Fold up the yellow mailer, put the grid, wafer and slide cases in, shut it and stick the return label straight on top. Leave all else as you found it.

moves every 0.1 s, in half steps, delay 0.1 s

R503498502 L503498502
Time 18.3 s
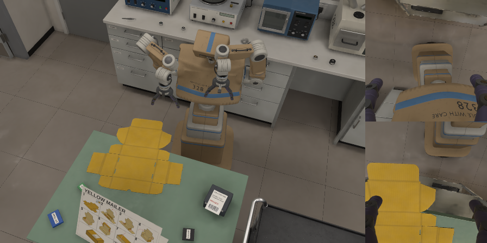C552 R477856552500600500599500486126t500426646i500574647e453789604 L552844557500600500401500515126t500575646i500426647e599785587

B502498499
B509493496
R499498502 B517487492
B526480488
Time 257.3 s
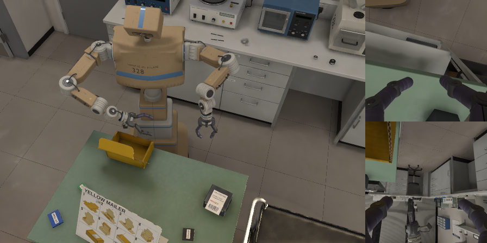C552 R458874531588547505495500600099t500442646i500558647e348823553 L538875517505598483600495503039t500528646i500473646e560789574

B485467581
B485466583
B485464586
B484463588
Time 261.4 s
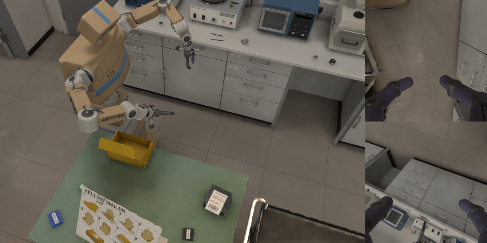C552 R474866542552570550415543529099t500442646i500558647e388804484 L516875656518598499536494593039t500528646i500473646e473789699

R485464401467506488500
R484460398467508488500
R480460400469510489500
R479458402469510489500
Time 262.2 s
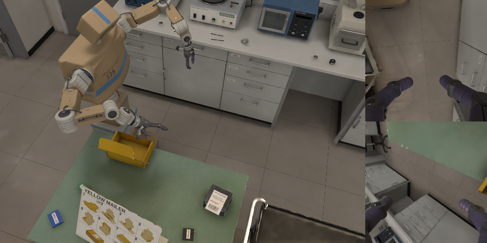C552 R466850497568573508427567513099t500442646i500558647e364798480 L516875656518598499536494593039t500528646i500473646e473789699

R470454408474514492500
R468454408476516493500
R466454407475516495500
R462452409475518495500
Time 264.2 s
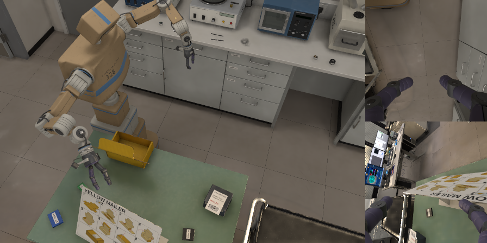C552 R413819407543553427440577521099t500442646i500558647e343808480 L516875656518598499536494593039t500528646i500473646e473789699

R416520441504532508500
R415528448505532511500e507488500
R415534455507532512500e508488498
R412542462510530514500e510488499
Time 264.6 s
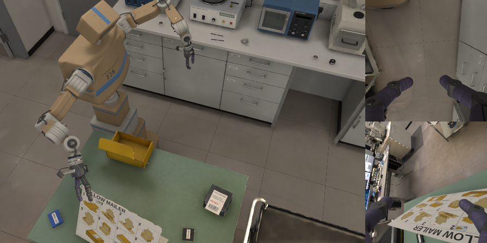C552 R393826392520558421442572538099t500442646i500558647e343807480 L516875656518598499536494593039t500528646i500473646e473789699

R414552471513528516500
R417558480514526519500
R419564489515524520500
R425570500517522521500
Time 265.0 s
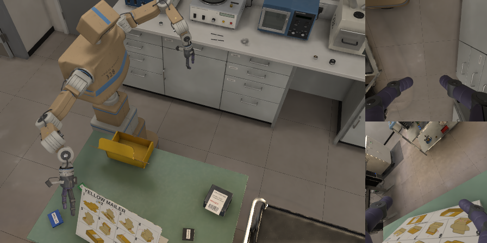C552 R376838387499567426442560555099t500442646i500558647e346806480 L516875656518598499536494593039t500528646i500473646e474789699

R428576510522520522500
R433578520524514521500
R440578532525510520500
R444578544528508519500
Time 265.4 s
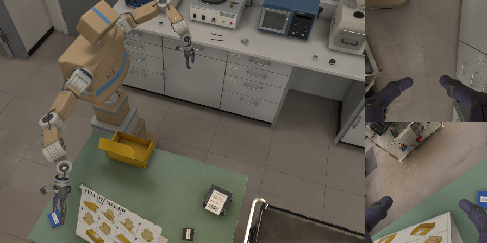C552 R361855389480576439442542570099t500442646i500558647e350807479 L516875656518598499536494593039t500528646i500473646e474789699

R447576551528508519500
R447572558529508517500
R445570567532510517500
R445560571532512514500
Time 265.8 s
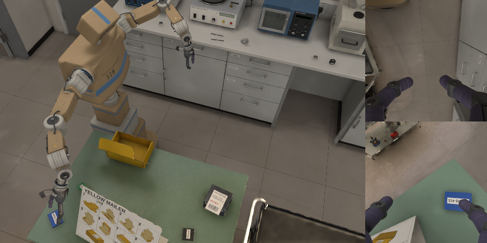C552 R351870398468583454442522579099t500442646i500558647e352809478 L516875656518598499536494593039t500528646i500473646e474789699

R446552572532514514500
R465530549
R485508522508504503500
R496496509
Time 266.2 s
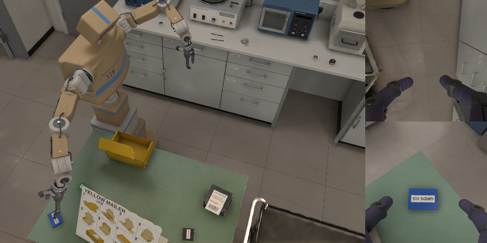C552 R341881410457586473448501585099t500442646i500558647e355812478 L516875656518598499536494593039t500528646i500473646e474789699

R498494506
R499500504
R499532494500498500500
R497564486
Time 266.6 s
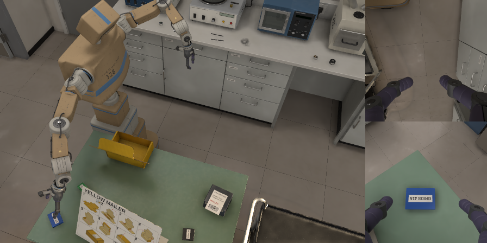C552 R341882410457587474448500585099t500442646i500558647e358813478 L516875656518598499536494593039t500528646i500473646e474789699

R495582479500498500500
R497578479498496499500 Le501502496
R499558487
R496546502
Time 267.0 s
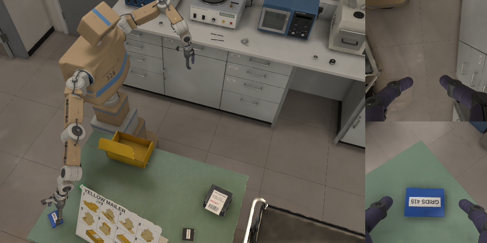C552 R341898405457586473446500584099t500442646i500558647e370829479 L516875656518598499536494593039t500528646i500473646e473789699

R493542503e501544510
R494534501e505564518
R498522503e504550515
Re500524507
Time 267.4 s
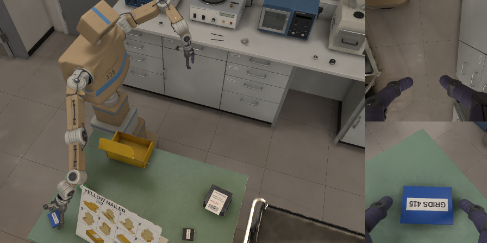C552 R340907405457586473446500584099t500442646i500558646e370839482 L516875656518598499536494593039t500528646i500473646e473789699

R499504504499500497500
hold
Rt500506500i500496500
Rt500517500i500488500
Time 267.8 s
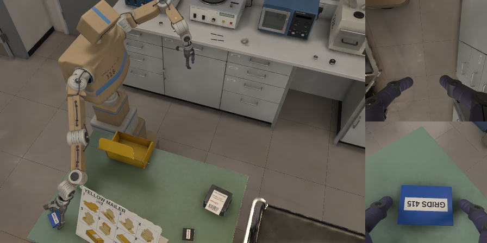C552 R340907406457586474446499584098t500442646i500557646e370839482 L516875656518598499536494593039t500528646i500473646e474789699

hold
Rt500511501i500487501
Ri500488501
Rt500503501i500494501
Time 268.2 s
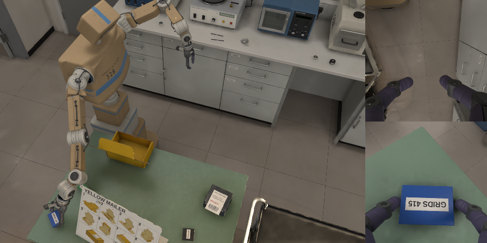C552 R340907406457586473446500584080t500454646i500550646e370839482 L516875656518598499536494593039t500528646i500473646e474789699

Rt500504500i500494500
Rt500499500
Rt500501500
Rt500502500i500493501
hold
Rt500503500i500498501
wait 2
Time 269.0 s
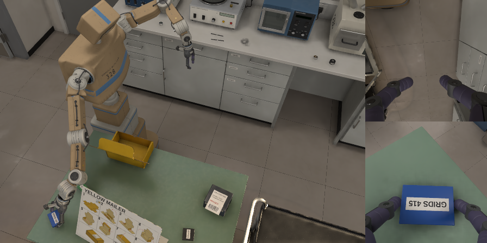C552 R340907406457586473446500584078t500455646i500550646e370839482 L516875656518598499536494593039t500528646i500473646e474789699

Rt500501500i500496501
Rt500508499i500486500
Rt500515499i500476499
Rt500518498i500471497
hold
Rt500518497i500470496
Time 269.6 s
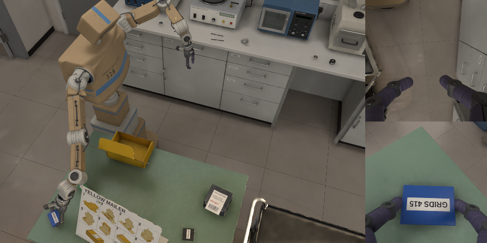C552 R340907406457586473446500584072t500458646i500548646e370839482 L516875656518598499536494593039t500528646i500473646e474789699

hold
R500494500
R500478500e504478493
R497456501e505460489
R498436503e506448487
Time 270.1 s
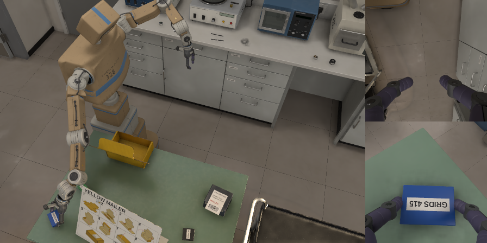C552 R340903405458587473446500584072t500459646i500547646e370835481 L516875656518598499536494593039t500528646i500473646e473789699

R498428506e503444488
R499426509e499442490
R497450508
R497476508
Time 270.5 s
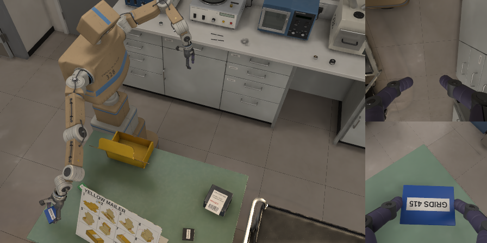C552 R340891405458587473446500584072t500459646i500547646e370825479 L516875656518598499536494593039t500528646i500473646e473789699

R498494506
hold
hold
hold
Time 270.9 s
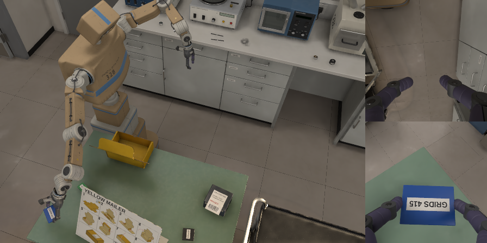C552 R340890405458587473446500584072t500459646i500547646e371825479 L516875656518598499536494593039t500528646i500473646e473789699

hold
R509490480492494490500e486482496
R523486455483488479500e473472494
R531480444477486473500
R531474444475488473500e473480497
